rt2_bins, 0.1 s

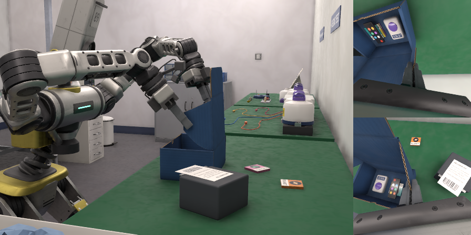R 499 -119 167, 58 26 -77, 44 -90 2, 2. L 500 141 193, 44 -16 -88, 39 92 3, 2. Base. Camera 791 -1084 332, -31 94 -15, 95 32 0

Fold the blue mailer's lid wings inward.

0 126 132 127 130 126 114 248 126 125 128 127 126 142 247 128 128 128
